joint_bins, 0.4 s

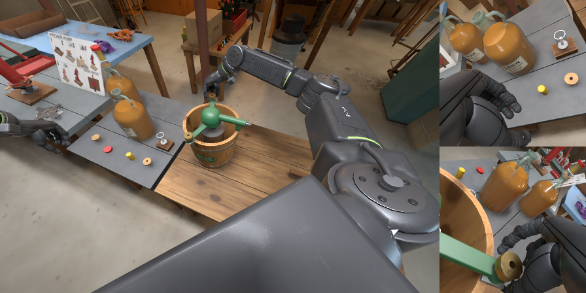R joints 75 48 -73 73 98 -58 -32, 628 -243 270, 1 2 -100, 64 77 2, 12, tips -3 22 105, 28 55 105, 5 37 58, -9 35 52, -18 34 47. L joints 109 58 -114 90 99 -59 5, 561 299 313, -22 8 -97, -88 42 23, 23, tips 13 -21 105, 18 -56 106, 4 -57 106, -11 -57 103, -23 -59 92. Torso joints 753. Base. Camera 118 -31 691, 50 -25 -83, -44 -90 0

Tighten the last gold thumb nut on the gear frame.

128 128 128 128 128 128 128 0 137 134 127 123 120 126 128 128 128 128 128 128 128 128 128 128 128 128 128 128 128 128 72 128 128 128 128 128 128 128 128 128 128 128 128 128 128 128 128 128 128 128
